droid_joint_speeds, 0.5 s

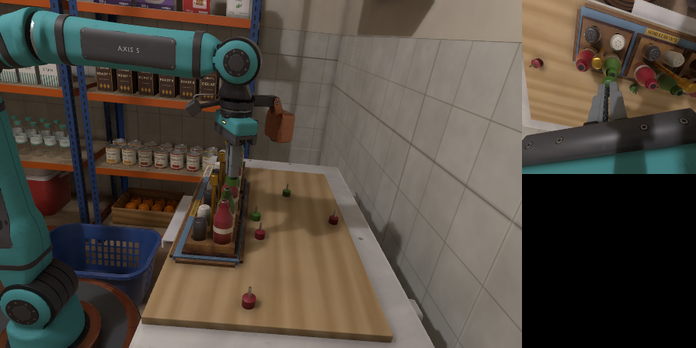R joints 0 -11 102 0 89 -30, 543 -5 194, 0 0 -100, -50 87 0, 5. Camera 603 -657 472, 0 92 -39, 99 4 9

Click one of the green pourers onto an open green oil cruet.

[0.00, -0.01, 0.03, 0.00, -0.01, 0.00, 1.00]
